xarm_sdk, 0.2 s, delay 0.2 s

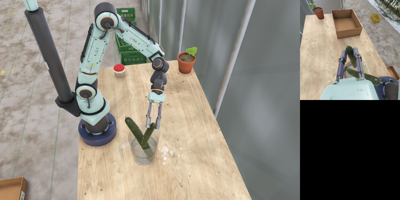R 8 -296 278, -75 -37 -54, -59 76 29, 19. Camera -386 -562 920, 55 39 -74, 58 -82 0
arm.set_servo_cartesian([8.3, -296.2, 278.4, 151.9, -51.9, -119.5])
arm.set_gripper_position(177)

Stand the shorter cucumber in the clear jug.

arm.set_servo_cartesian([5.1, -275.6, 201.1, 152.0, -51.7, -119.6])
arm.set_gripper_position(127)
